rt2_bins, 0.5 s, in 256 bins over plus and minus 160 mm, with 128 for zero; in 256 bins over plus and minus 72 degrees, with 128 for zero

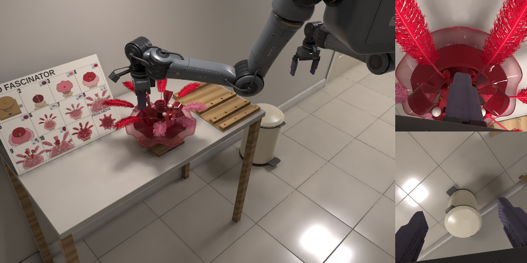R 510 -126 890, 0 0 -100, 0 100 0, 94. L 210 661 988, 0 0 -100, 100 4 0, 0. Base. Camera -804 737 1703, 75 -21 -63, -23 -97 5

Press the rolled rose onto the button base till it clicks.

0 128 128 128 128 128 128 0 129 128 96 128 128 128 255 128 128 128
